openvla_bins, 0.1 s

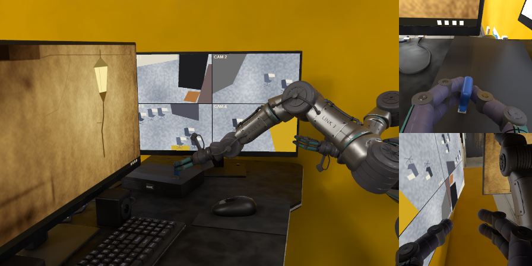R 279 17 1142, -92 -31 24, -31 21 -93, 22, tips 0 -17 96, 8 16 97, -8 16 97. L -61 94 1148, -86 36 36, 33 -16 93, 2, tips 0 7 95, 8 -5 96, -8 -6 96. Camera 413, -1 -98 -21

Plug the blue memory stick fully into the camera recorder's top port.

128 128 128 128 128 128 69 128 128 128 128 128 128 128 128 128 128 128 127 128 128 128 0 128 128 128 128 128 128 128 128 128
